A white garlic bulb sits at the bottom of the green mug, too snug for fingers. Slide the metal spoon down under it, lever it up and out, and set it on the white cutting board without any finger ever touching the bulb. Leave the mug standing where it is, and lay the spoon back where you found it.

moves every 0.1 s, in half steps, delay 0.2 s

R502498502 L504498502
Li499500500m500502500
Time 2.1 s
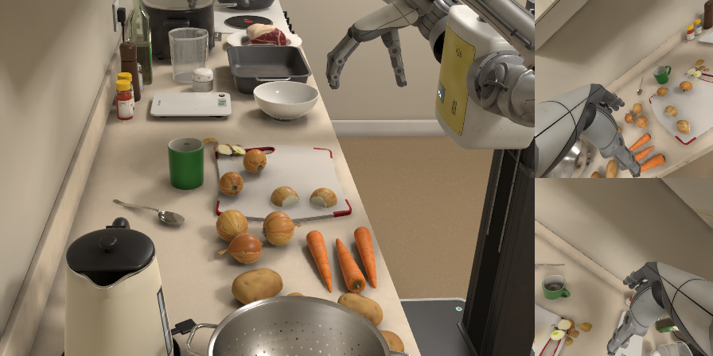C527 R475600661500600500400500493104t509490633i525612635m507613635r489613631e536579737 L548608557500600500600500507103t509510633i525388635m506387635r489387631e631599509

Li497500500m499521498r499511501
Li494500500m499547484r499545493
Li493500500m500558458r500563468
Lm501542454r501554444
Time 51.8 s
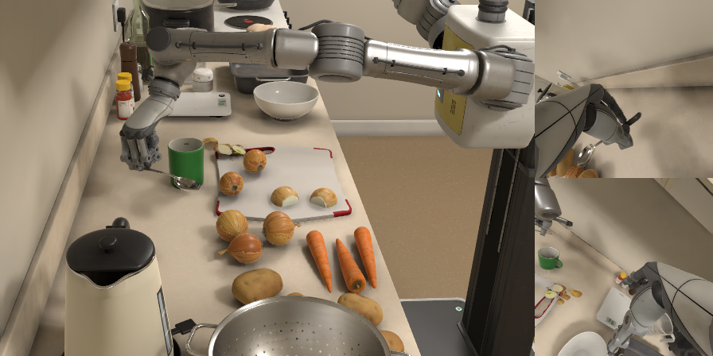C527 R498600695500600500400500493104t509490633i525612635m507613635r489613631e553581773 L443664577511599493559499581000t518457623i519437623m507453575r489456567e537602578

L544500497504464500500
L546504497504462500500
L548506497504462498500
L548508495504462498500
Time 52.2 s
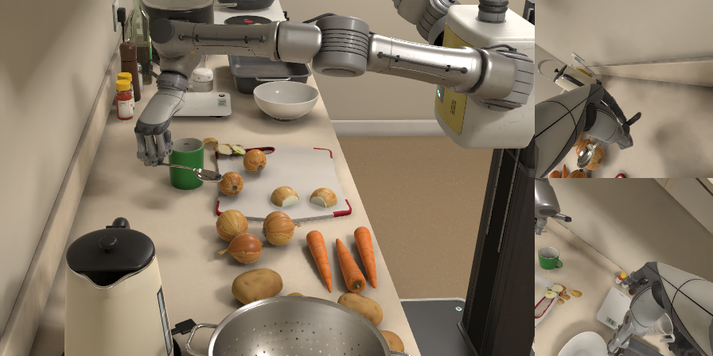C527 R498600695500600500400500493104t509490633i525612635m507613635r489613631e552581773 L450662577511599498540498592000t518457623i519437623m507453575r489456567e539598575

L548508495504462498500
L546506495506462498500
L544506493506462498500
L544506491506460498500
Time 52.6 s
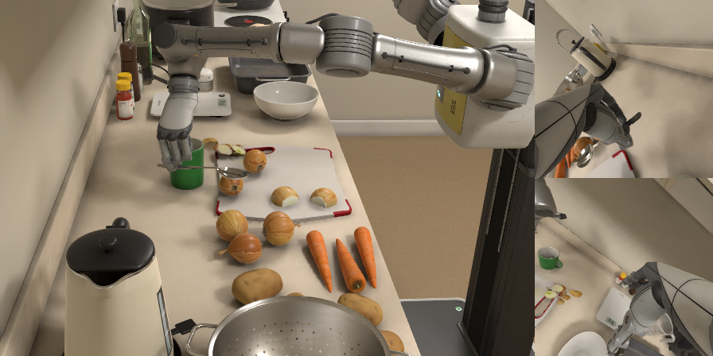C527 R498600695500600500400500493104t509490633i525612635m507613635r489613631e552581773 L459664577511599503516495599000t518457623i519437623m507453575r489456567e540598572

L544506491504460498500
L544506491504462498500
L542506493506462496500
L542506493506462496500
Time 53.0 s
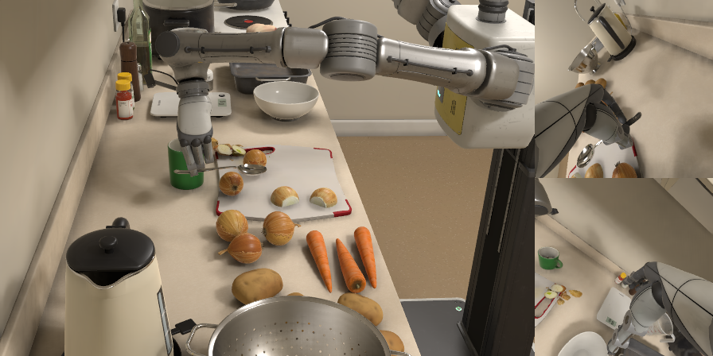C527 R498600695500600500400500493104t509490633i525612635m507613635r489613631e552581773 L469665575509599510484491598000t518457623i519437623m507453575r489456567e542598567

L540506491506462498500
L538506492506462498500
L536504494506462498500e504508486
L534502496504462498500e504500492
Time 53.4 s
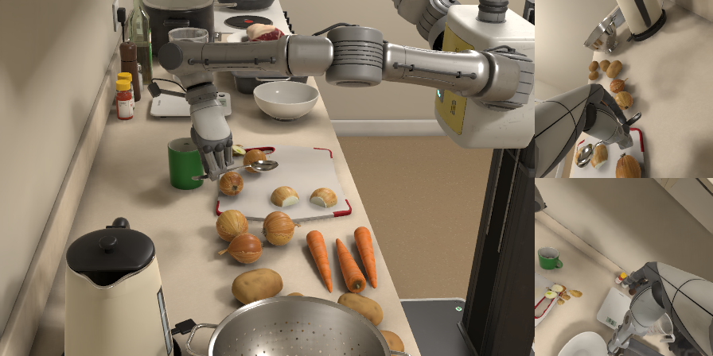C527 R498600695500600500400500493104t509490633i525612635m507613635r489613631e552581773 L477667574506599516457488590000t518457623i519437623m507453575r489456567e544599562

L532502496504460496500e504500494
L530502496506460496500
L526500496506462498500
L526502496506462498500
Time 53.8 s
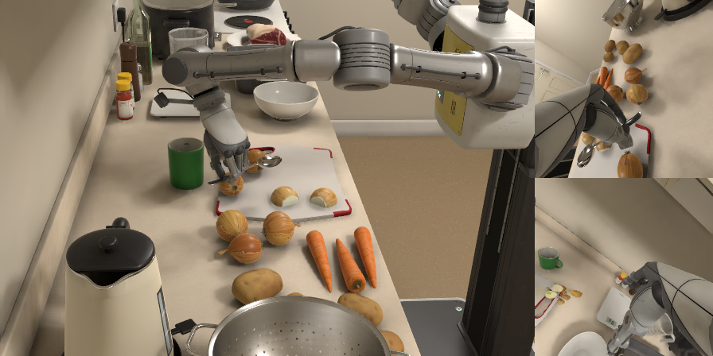C527 R498600695500600500400500493104t509490633i525612635m507613635r489613631e552581773 L484668573501598520433486573000t518457623i519437623m507453575r489456567e546599557

L528502498506462498500
L526500498506462498500
L524498500504462498500
L522500504504462496500
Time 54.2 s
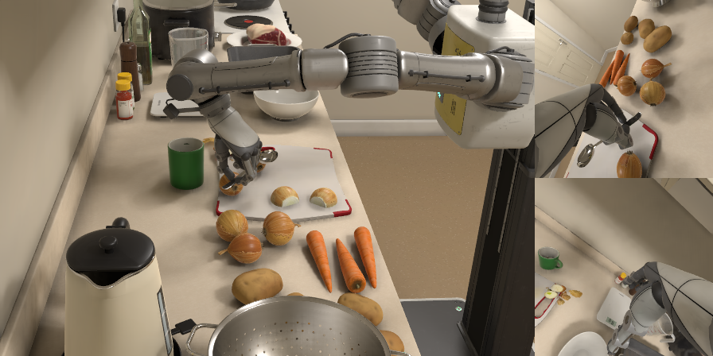C527 R498600695500600500400500493104t509490633i525612635m507613635r489613631e552581773 L489669573496597524415484550000t518457623i519437623m507453575r489456567e549601552

L520500506506464496500
L516498508506464498500
L512496512504462498500
L510494514504462498500
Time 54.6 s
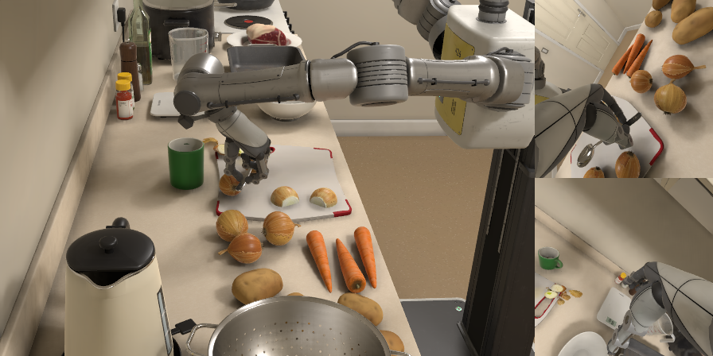C527 R498600695500600500400500493104t509490633i525612635m507613635r489613631e552581773 L493669574491596525404485524000t518457623i519437623m507453575r489456567e552603546

L508494516506462498500
L508496516506462498500
L506496516504462498500
L506494518504462498500
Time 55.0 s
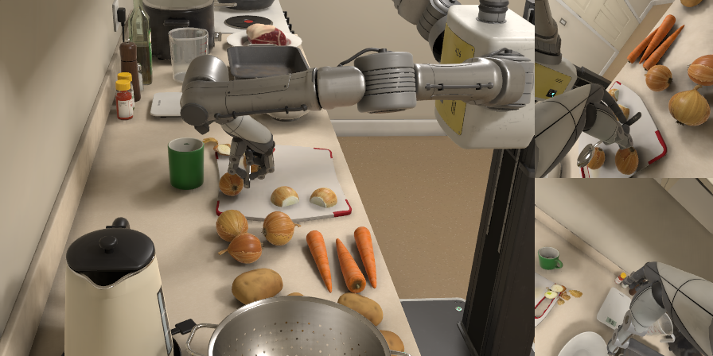C527 R498600695500600500400500493104t509490633i525612635m507613635r489613631e552581773 L494668577485596524401486496000t518457623i519437623m507453575r489456567e555604542

L506494518506462500500e514500484
L506494520506462500500e512504484
L502492522504462498500e508510488
L498492524504462498500
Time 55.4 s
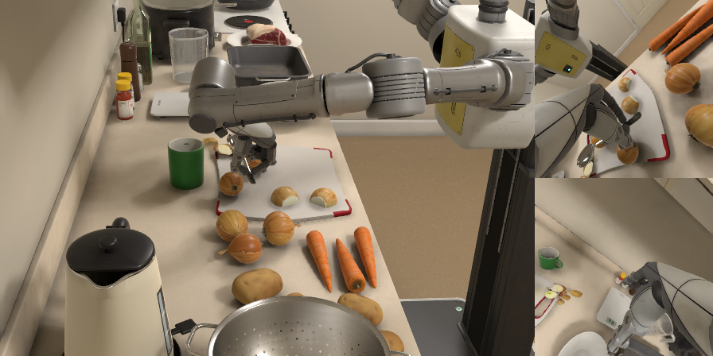C527 R498600695500600500400500493104t509490633i525612635m507613635r489613631e552581773 L495668580480596521406487467000t518457623i519437623m507453575r489456567e559604538

L492492528504462498500
L490492530506462498500
L486490532504462500500
L482490534504462500500
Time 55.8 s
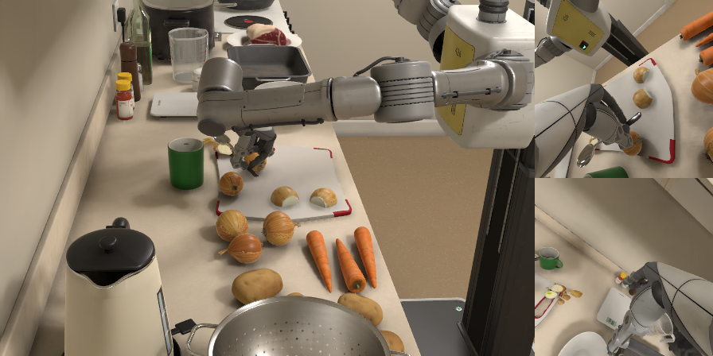C527 R498600695500600500400500493104t509490633i525612635m507613635r489613631e552581773 L493666585476596517420490441000t518457623i519437623m507453575r489456567e561605535

L480488538504464500500
L479488540504464500500
L480488538504462500500
L480488536504462500500
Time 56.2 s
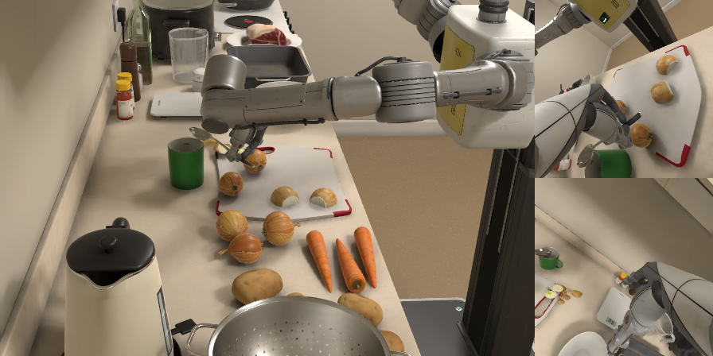C527 R498600695500600500400500493104t509490633i525612635m507613635r489613631e552581773 L489665592473595512439493421000t518457623i519437623m507453575r489456567e562605535

L480490536504462500500
L480490534504466500500
L484490532504470500500
L486492526502474500500
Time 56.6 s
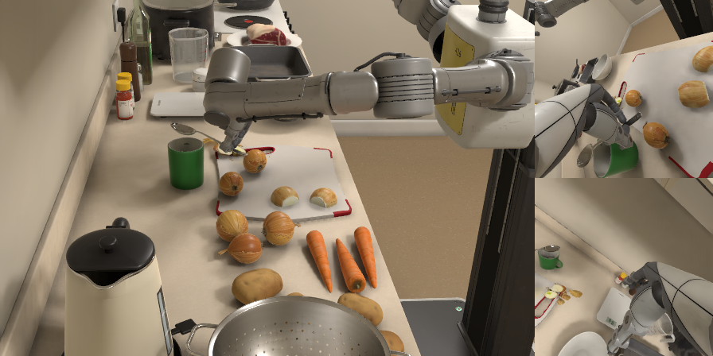C527 R498600695500600500400500493104t509490633i525612635m507613635r489613631e552581773 L484663599471596506464495407000t518457623i519437623m507453575r489456567e561603536

L490494520502480500500
L494494514502486502500
L496494510500490502500
hold
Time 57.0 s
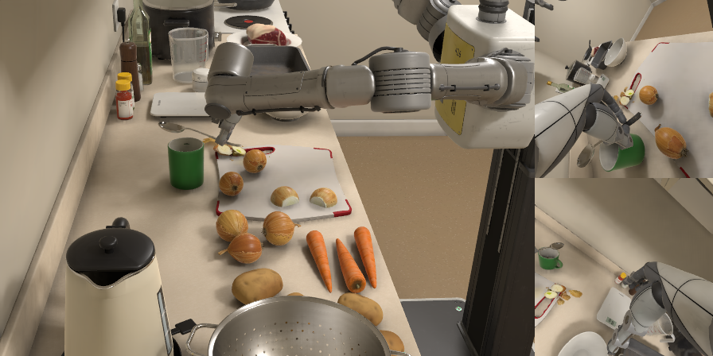C527 R498600695500600500400500493104t509490633i525612635m507613635r489613631e552581773 L480662604472596502481497402000t518457623i519437623m507453575r489456567e560602537

hold
hold
L502502500502500500500
L502508500504500502500
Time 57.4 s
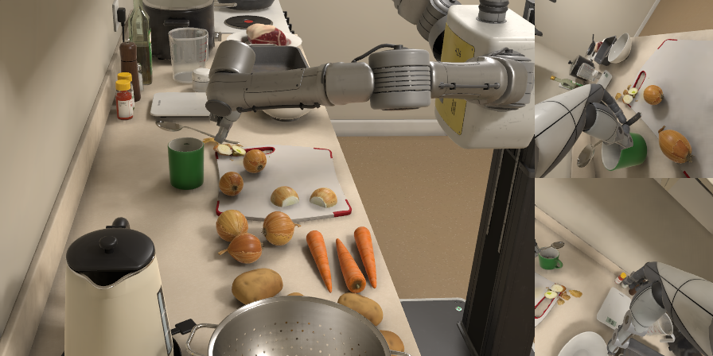C527 R498600695500600500400500493104t509490633i525612635m507613635r489613631e552581773 L479661606471596501487497401000t518457623i519437623m507453575r489456567e560601538

L500514500504500502500
L500518498504500502500
L500520498504500500500
L500518498504500500500
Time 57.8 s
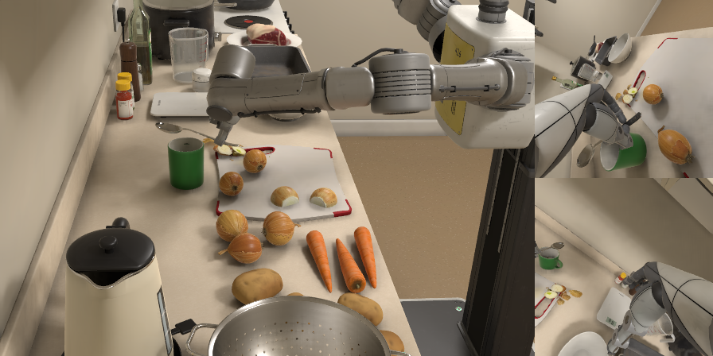C527 R498600695500600500400500493104t509490633i525612635m507613635r489613631e552581773 L479663606471596503487499401000t518457623i519437623m507453575r489456567e560603537

L502514500
L502510500
L502506502
L502504502t500496498i500504498
